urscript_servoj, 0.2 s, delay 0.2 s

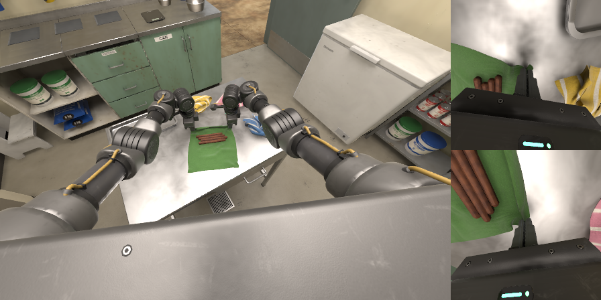R joints 54 -4 -21 30 -56 -73 -18, 649 -99 858, 5 0 -100, 100 0 5, 2. L joints 53 -5 -18 32 -51 -76 -25, 655 103 858, 4 0 -100, 100 0 4, 2. Torso joints 856. Base. Head -7 60. Camera 118 -8 1534, 49 -6 -87, -12 -99 0
servoj([0.9472, -0.0781, -0.3718, 0.5280, -0.9825, -1.2770, -0.3144]) # right
rq_move(251) # right
servoj([0.9250, -0.0858, -0.3087, 0.5498, -0.8817, -1.3318, -0.4364]) # left
rq_move(251) # left
set_torso([0.856])
set_base([0.000, 0.000, 0.0000])
set_head([-0.1216, 1.0503])

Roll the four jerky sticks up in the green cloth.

servoj([0.8318, -0.0431, -0.3327, 0.8403, -1.1887, -1.3779, -0.1026]) # right
rq_move(253) # right
servoj([0.8010, -0.0583, -0.2645, 0.8674, -1.1196, -1.4439, -0.2082]) # left
rq_move(254) # left
set_base([0.000, 0.000, -0.0005])
